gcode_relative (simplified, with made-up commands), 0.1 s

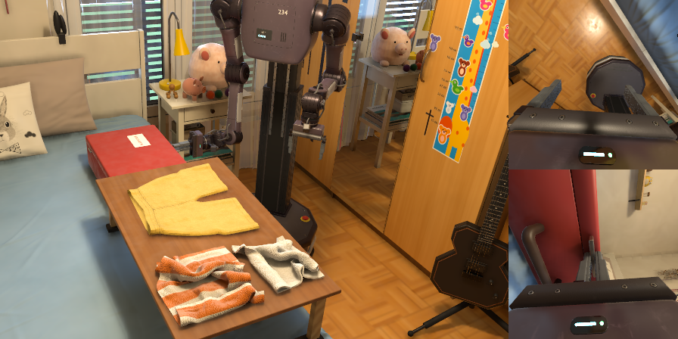R 234 -370 681, 74 -68 0, 0 0 100, 7. L 304 220 826, 0 0 -100, 0 -100 0, 110. Base. Camera 2079 562 1751, -83 -25 -49, -33 94 6

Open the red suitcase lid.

T1 G91 G1 X0.0 Y0.1 Z0.7 A0.0 B0.0 C0.0 S3.8
